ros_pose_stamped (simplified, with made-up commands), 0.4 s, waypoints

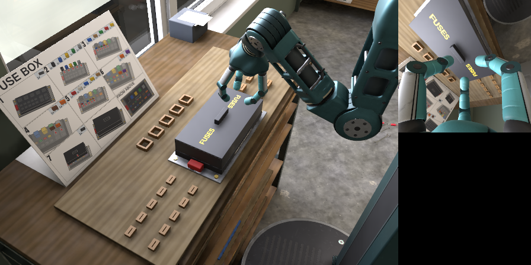R 350 -56 180, 18 0 -98, -30 95 -6, 44, tips 0 -30 153, 26 15 152, -27 15 153. Base. Camera 192 638 756, 25 -66 -71, -94 -35 -1
pose: {position: {x: 0.3502, y: -0.0564, z: 0.1805}, orientation: {x: -0.154, y: 0.984, z: -0.016, w: 0.091}}
gripper: {position: 0.0444}
thumb: {thumb_x: 0.0000, thumb_y: -0.0304, thumb_z: 0.1525}
index: {index_x: 0.0262, index_y: 0.0151, index_z: 0.1523}
middle: {middle_x: -0.0266, middle_y: 0.0154, middle_z: 0.1526}
base: {forward: 0.0000, left: 0.0000, turn_left: 0.000}

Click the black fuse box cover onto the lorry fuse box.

finished: true
